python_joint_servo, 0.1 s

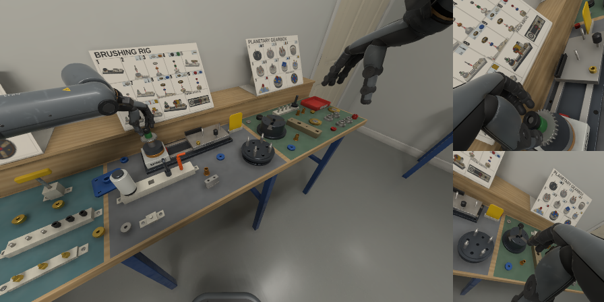R joints 87 102 -49 118 103 -81 34, 510 -290 1209, 0 0 -100, 99 17 0, 96, tips 17 -13 122, 29 106 123, 6 107 125, -18 107 121. L joints 91 93 -87 113 84 -52 37, 614 308 1024, -1 0 -100, -99 15 1, 36, tips 17 -21 124, 26 -74 125, 6 -73 124, -13 -40 64. Torso joints 580. Base. Head 0 42. Camera 133 1 1342, 74 0 -67, 0 -100 0
right.servo_j([1.517, 1.782, -0.853, 2.062, 1.806, -1.407, 0.586])
right.gripper.move(0.096)
right.move_thumb(0.017, -0.013, 0.122)
right.move_index(0.029, 0.106, 0.123)
right.move_middle(0.006, 0.107, 0.125)
right.move_ring(-0.018, 0.107, 0.121)
left.servo_j([1.588, 1.626, -1.510, 1.977, 1.475, -0.913, 0.646])
left.gripper.move(0.036)
left.move_thumb(0.017, -0.021, 0.124)
left.move_index(0.026, -0.074, 0.125)
left.move_middle(0.006, -0.073, 0.124)
left.move_ring(-0.013, -0.040, 0.064)
torso.move(0.580)
base.move(0.000, 0.000, 0.000)
head.move(0.001, 0.733)

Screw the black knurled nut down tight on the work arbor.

right.servo_j([1.517, 1.781, -0.853, 2.060, 1.805, -1.407, 0.585])
left.servo_j([1.653, 1.564, -1.592, 2.030, 1.217, -1.133, 1.253])
left.move_index(0.025, -0.074, 0.125)
left.move_ring(-0.013, -0.041, 0.065)
head.move(0.003, 0.733)
